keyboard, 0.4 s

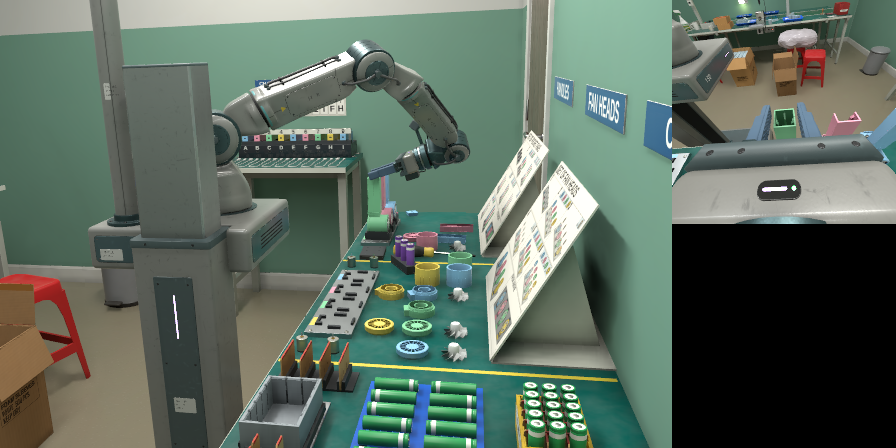R 93 297 1715, -93 32 20, 21 0 98, 37. Base. Camera 1285, -1 24 97, 100 4 0

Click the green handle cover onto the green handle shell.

> a5 w1 k1 l5
